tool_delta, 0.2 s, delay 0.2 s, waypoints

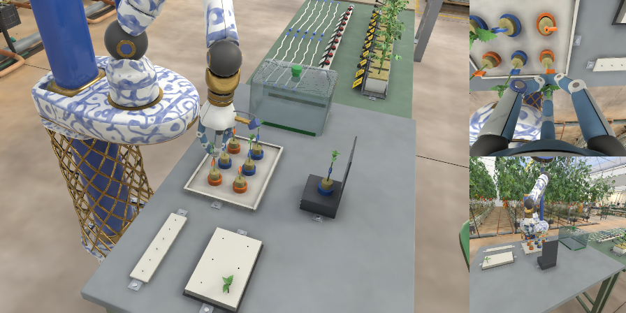R -35 604 734, -9 100 1, -79 -7 -61, 0, tips 0 -5 147, 6 3 147, -8 5 147. Base. Camera 719, 2 65 76, 100 -3 0

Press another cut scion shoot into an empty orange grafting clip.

R501501499500500499500t500504499i496500498m506496497 B499499500
